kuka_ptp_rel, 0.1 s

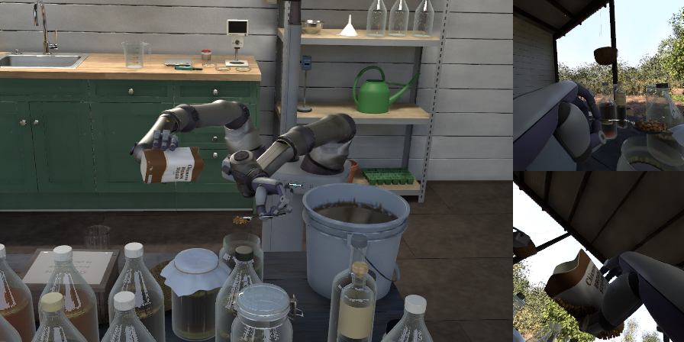R joints 3 71 34 131 52 -158, 853 -83 318, 92 38 -11, 4 17 98, 78, tips 18 1 137, 27 97 139, 5 93 138, -16 96 134. L joints -12 80 35 -109 65 142, 858 218 206, 73 29 -62, -14 -82 -55, 0, tips 18 -41 112, 24 -58 113, 6 -37 100, -11 -28 77. Camera 2185 616 856, -89 -30 -35, -33 94 3

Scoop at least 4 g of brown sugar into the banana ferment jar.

R: PTP_REL {A1 0.00, A2 -0.04, A3 0.08, A4 0.03, A5 0.03, A6 -0.04}
R: GRIP(62.3)
L: PTP_REL {A1 0.08, A2 0.81, A3 -1.76, A4 0.29, A5 -0.39, A6 -1.09}
